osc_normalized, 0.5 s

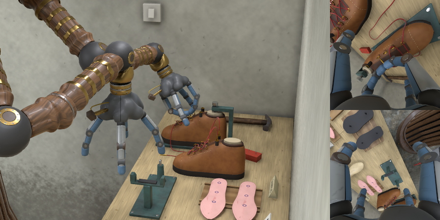R 467 -260 1074, 0 0 -100, 0 100 0, 195, tips 0 -110 179, 109 0 179, 0 109 179, -109 0 179. L 705 313 932, 50 -22 -84, -84 11 -53, 0, tips 0 8 164, 115 0 178, 0 -8 164, -115 0 177. Base. Camera 549 -1653 1790, 3 92 -39, 100 -3 -1

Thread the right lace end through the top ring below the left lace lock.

[0.000, 0.000, 0.000, 0.000, 0.000, 0.000, -1.00, 0.000, 0.000, 0.000, 0.000, 0.000, 0.000, 0.000, 0.000, 0.000, 0.000, 0.000, 0.000, 0.010, -0.105, -0.023, -0.227, 0.032, -0.297, 1.00, 0.000, 0.000, 0.000, 0.001, 0.000, -0.007, 0.000, 0.006, -0.006, 0.000, 0.000, 0.000, 0.000, 0.000, 0.000]
